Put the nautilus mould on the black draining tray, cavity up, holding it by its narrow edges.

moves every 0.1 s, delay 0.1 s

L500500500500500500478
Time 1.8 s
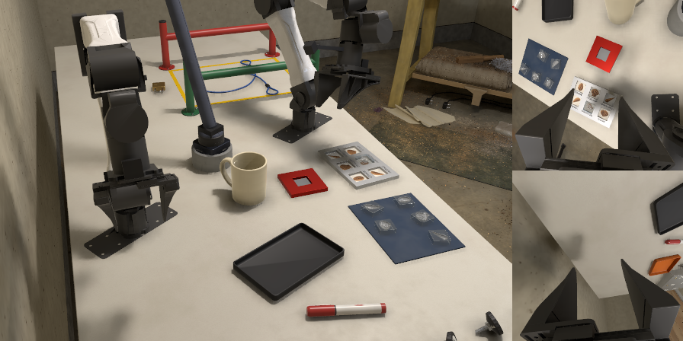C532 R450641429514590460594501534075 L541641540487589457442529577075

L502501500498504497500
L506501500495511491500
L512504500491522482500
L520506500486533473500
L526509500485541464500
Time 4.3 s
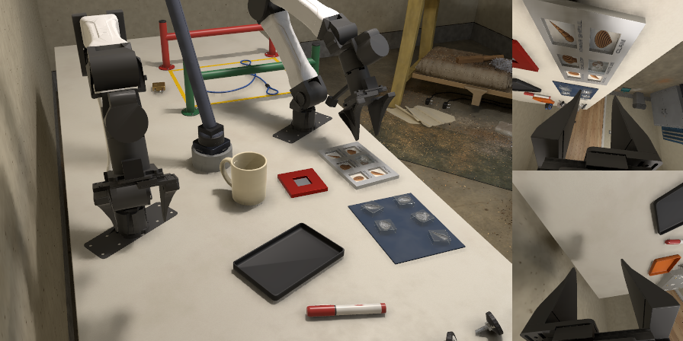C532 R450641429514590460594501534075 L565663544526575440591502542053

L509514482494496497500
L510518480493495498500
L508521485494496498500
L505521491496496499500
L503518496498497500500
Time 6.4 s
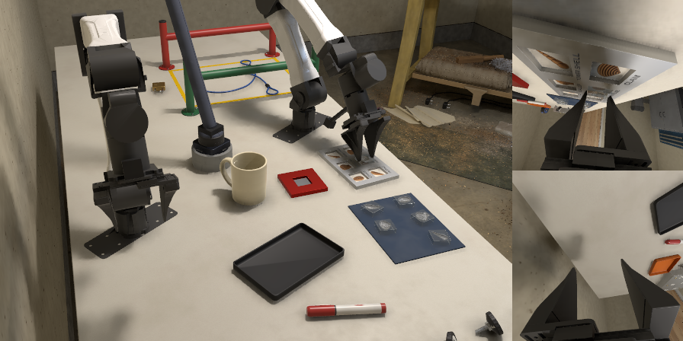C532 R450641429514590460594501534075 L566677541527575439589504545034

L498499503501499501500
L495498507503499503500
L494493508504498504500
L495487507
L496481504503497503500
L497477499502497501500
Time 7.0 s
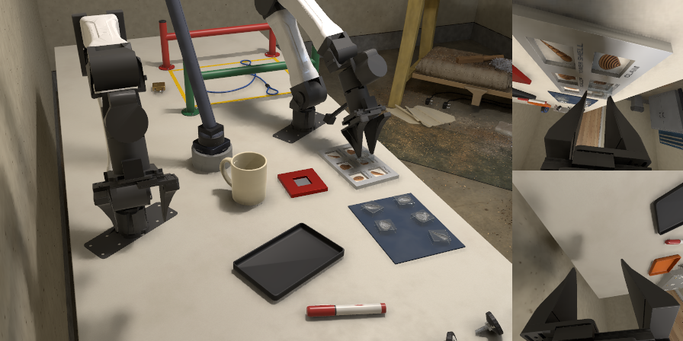C532 R450641429514590460594501534075 L565673541527576440589504545034

L496476494501498500500
L494479491500499500500
L495486493
L496494497501499501500
hold
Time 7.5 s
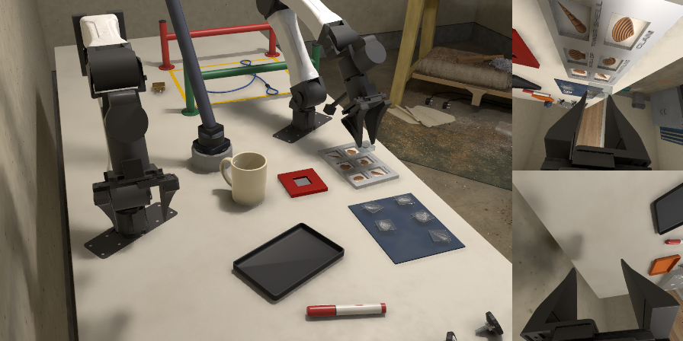C532 R450641429514590460594501534075 L564664537527574439590504544034

L499501503
L499500501
L494498492501500501500
L488495481501502501500
L480492466501504501500
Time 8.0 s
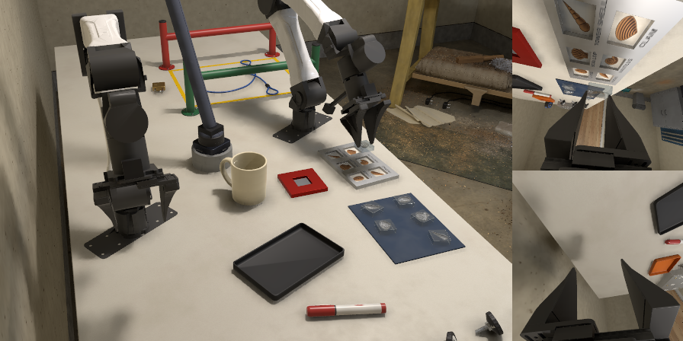C532 R450641429514590460594501534075 L563664536526575439590504543034

L474490454500506500500
L470491443499508500500
L468492435498510500500
L469492429498512500500
L468492426497514499500
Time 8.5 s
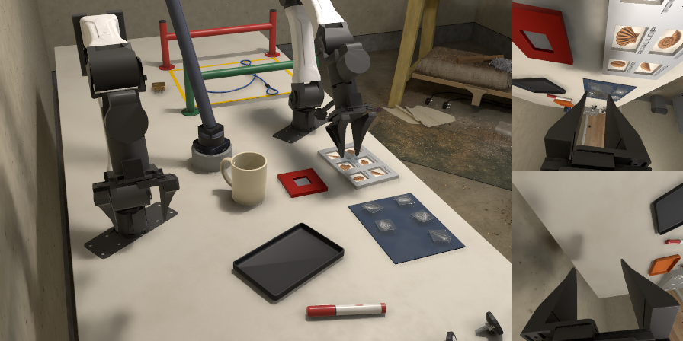C532 R450641429514590460594501534075 L551663518515578439596504529034

L465493425497516499500
L463496425497517500500
L462499426498519500500
L462502426498520500500
L461504427498521500500
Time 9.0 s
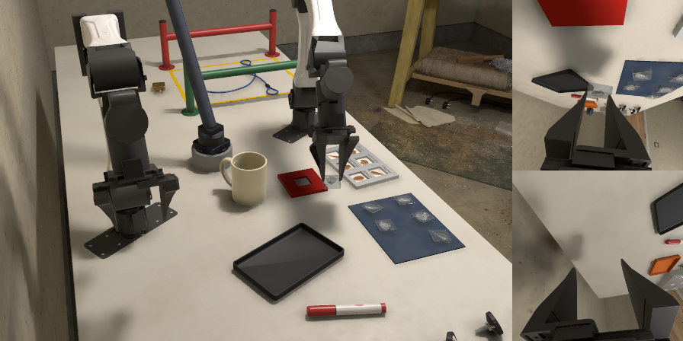C532 R450641429514590460594501534075 L537661491502577436600505509034

L461506430499521500500
L463509434499520500500
L465512442501518500500
L469516454502515500500
L473518464503512500500
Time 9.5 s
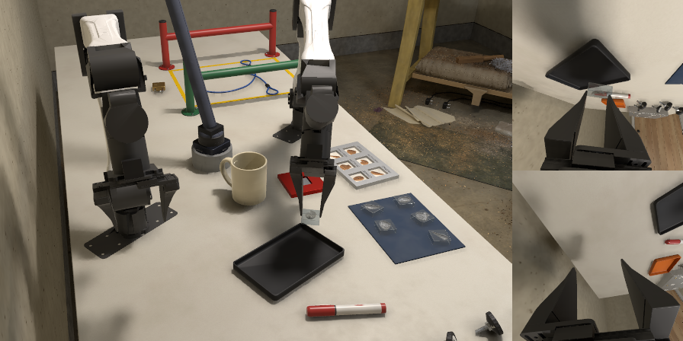C532 R450641429514590460594501534075 L524663463488575435599504486034

L478518474503509500500
L483517482503507500500
L489512490
hold
hold
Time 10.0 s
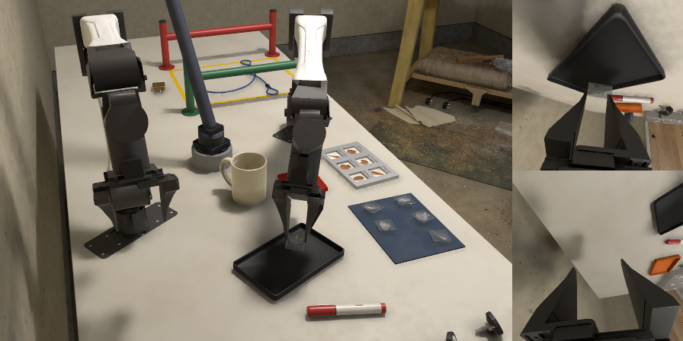C532 R450641429514590460594501534075 L517668453482576437597505478034

hold
L498508500500501501500
L497513498498500502500
L498519498
L498521497
L498517496498500502500
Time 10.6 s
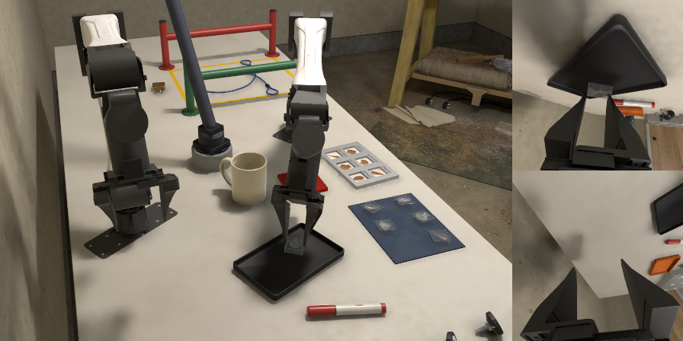C532 R450641429514590460594501534075 L517672454482577438597505478034

L498514496
L498509497
hold
hold
L498505502502500501500
